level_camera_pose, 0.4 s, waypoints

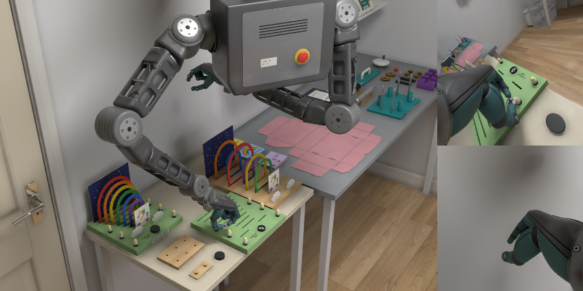R -120 841 1910, -74 61 27, -44 -75 49, 11, tips 15 29 124, 15 65 126, 6 44 74, -10 40 66. L -7 1178 1494, -1 100 0, -86 -1 -52, 8, tips 18 -27 107, 18 -57 108, 6 -44 68, -10 -42 60. Base. Camera 1244, -1 50 87, 100 3 0
R470710727426561527456425549011t500500500i500500500m500500500r500500500 L498795623499600500414499448008t500500500i500500500m500500500r500500500 B500500500

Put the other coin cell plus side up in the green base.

Rr500500499 L522795631500600500405500470004t500499499i501504499m500499499
